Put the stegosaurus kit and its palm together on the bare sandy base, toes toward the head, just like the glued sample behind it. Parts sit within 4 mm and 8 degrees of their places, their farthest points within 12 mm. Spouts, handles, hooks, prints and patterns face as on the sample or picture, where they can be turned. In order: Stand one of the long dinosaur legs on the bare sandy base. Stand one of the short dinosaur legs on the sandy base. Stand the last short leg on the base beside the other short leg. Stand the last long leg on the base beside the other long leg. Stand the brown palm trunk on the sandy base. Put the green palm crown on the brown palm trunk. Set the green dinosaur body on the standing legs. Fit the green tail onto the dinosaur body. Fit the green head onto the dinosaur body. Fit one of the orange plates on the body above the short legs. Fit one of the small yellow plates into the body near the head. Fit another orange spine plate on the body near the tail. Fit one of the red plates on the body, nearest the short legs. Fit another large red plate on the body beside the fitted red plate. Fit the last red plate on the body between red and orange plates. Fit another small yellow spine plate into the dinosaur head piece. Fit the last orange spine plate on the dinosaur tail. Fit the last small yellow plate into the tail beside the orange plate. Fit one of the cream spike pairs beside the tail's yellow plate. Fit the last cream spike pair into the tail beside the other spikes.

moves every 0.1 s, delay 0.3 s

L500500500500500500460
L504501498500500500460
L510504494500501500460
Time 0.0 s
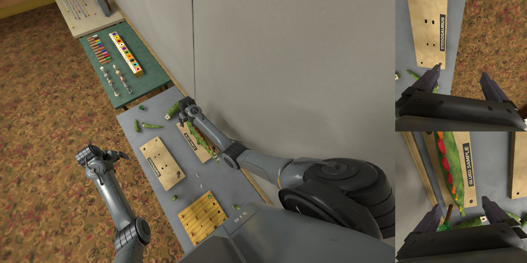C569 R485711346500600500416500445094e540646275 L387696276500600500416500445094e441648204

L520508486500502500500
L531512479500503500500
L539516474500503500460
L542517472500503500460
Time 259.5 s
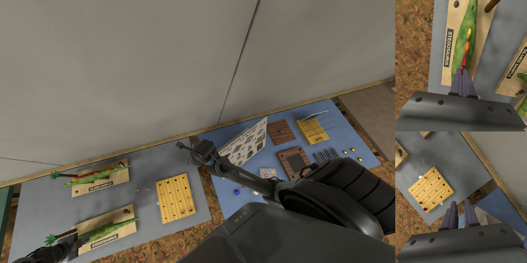C568 R486671278471595505519500598018e579649239 L355708179499600500465500594003e388585139

L501504500
L501504500
L502505499
hold
L502505499499501500500
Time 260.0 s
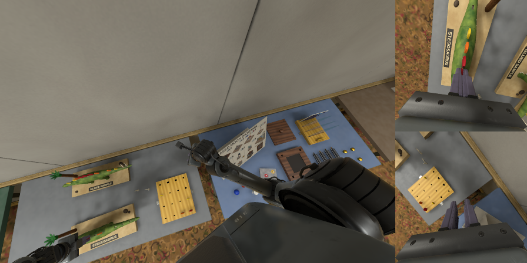C568 R486671278471595505519500598018e579649239 L355709179499600500465500594003e388585140

hold
hold
L503506499
L504507499500500499500
L504508499
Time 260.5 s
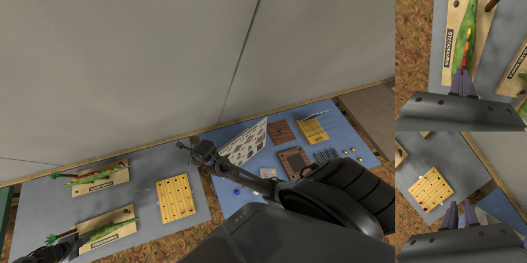C568 R486671278471595505519500598018e579649239 L355709179499600499466500594003e388585140

L505509498
hold
hold
L504507499
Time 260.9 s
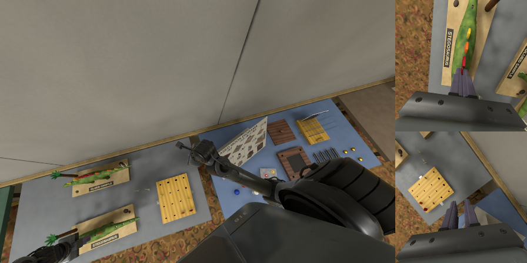C568 R486671278471595505519500598018e579649239 L355709179500600500466500594003e388586140

L503505499499500500513
L501502500
L500500500
hold
L500499500
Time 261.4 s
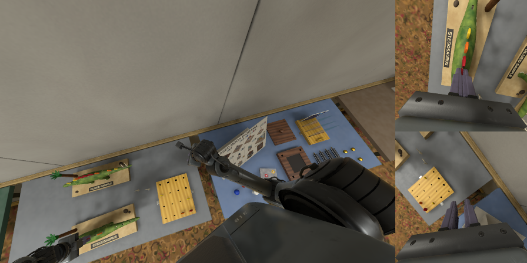C568 R486671278471595505519500598018e579649239 L355709179499600499465500594003e388585140

L499496500
L499491500
L500484500
L503479501501500500506
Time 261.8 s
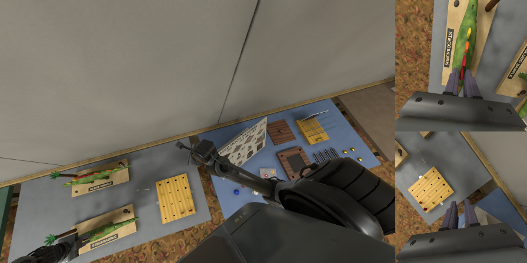C568 R487671278471595505519500598018e579649239 L355709179499600499466501594016e388585140

R500500500 L510481502
L519488504
L531498507
L541506508
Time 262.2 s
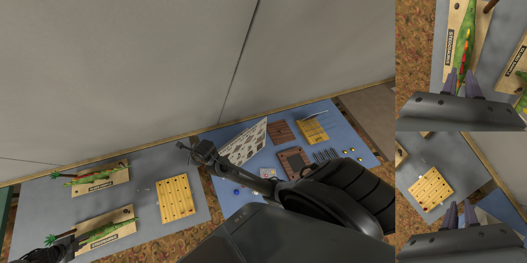C568 R486671278471595505519500598018e578649239 L355702179499600500466500594022e388581137

L547511509500501500500
L549512510
L551513510
L551513510500501499500
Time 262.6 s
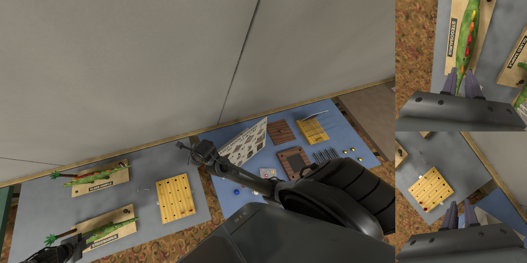C568 R486671278471595505519500598018e579649239 L368700182499600500466500594022e389577134

L550513509e499514508
L549514509
L549513511
L551513510500501500500
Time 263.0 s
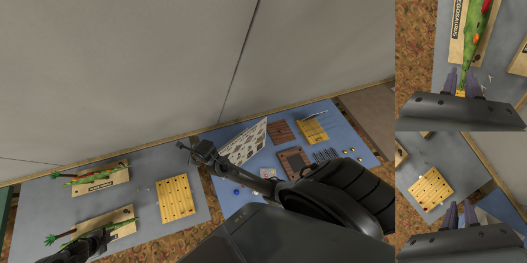C568 R487671278471596505519500598018e579649239 L390706186499600500467500594022e389581135

L550513510
L550513509
L550513510
L550513510500501500500
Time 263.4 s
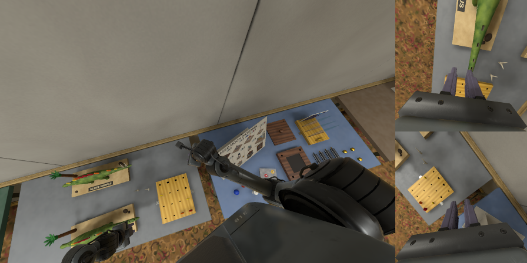C568 R487671278471596505519500598018e579649239 L412712191499600500468500595022e390591140

L550513509
L550513510e513533519
L549513510500501499500
L549513511
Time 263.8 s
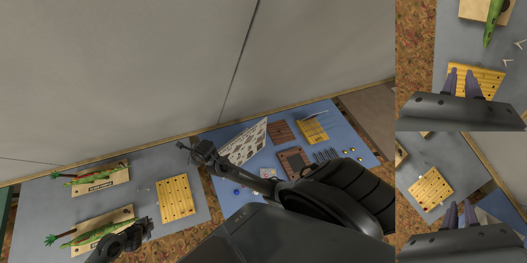C568 R487671278471596505519500598018e579649239 L434717196499600500469500595022e393605146

L550513509
L550513509
L548512509500501500500
L544512509
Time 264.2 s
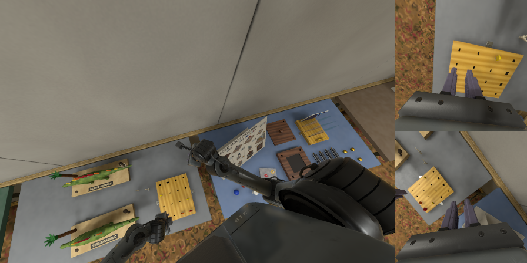C568 R486671278471595505519500598018e579649239 L456723200500600500470500595022e401620154

L536511507
L528510505
L517508503
L509507502
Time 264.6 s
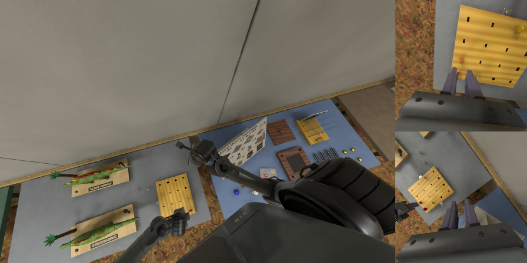C568 R487671278471596505519500598018e579649239 L477729205500600500471500596022e413633162

L503506501
L501505501
L500503501
L500502500
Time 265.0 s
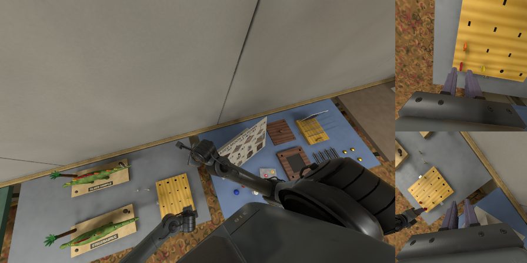C568 R487671278471595505519500598018e578649239 L486733206500600500470500596022e419638166

hold
hold
hold
L500503500
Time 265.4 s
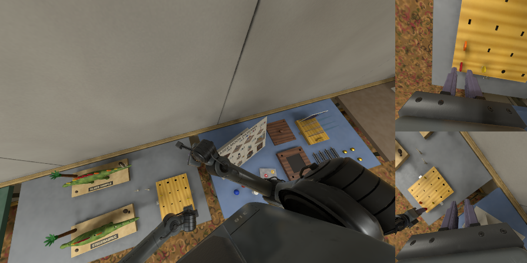C568 R487671278471595505519500598018e579649239 L486734206500600500471500596022e419638166

L500506500
L500511500
L500516499
L500516499
L501513500
